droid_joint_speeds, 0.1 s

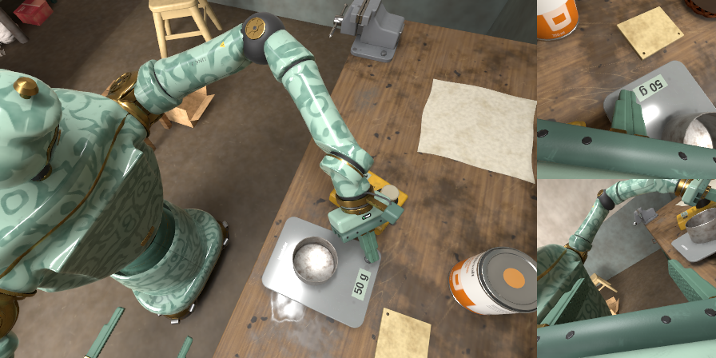R joints 38 49 -3 128 -72 77 -44, 419 -141 153, -5 100 -7, 93 2 -37, 110. L joints -46 146 54 86 -75 35 -9, 720 143 53, 50 -44 -74, -66 -75 0, 0. Torso joints 149. Camera 631 -41 674, -25 38 -89, 91 41 -9

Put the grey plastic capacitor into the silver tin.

[0.00, 0.00, 0.00, 0.00, 0.00, 0.00, 0.00, 0.00, 0.18, -0.05, -0.06, 0.10, -0.02, 0.07, 0.12, 1.00, 0.000]
